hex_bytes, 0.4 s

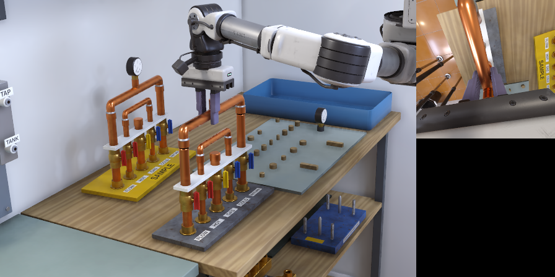R -18 500 1499, -1 100 -4, -86 1 51, 21. Base. Camera 756, -1 34 94, 100 4 0

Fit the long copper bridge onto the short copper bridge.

7FF80586C800800800FFF800800800
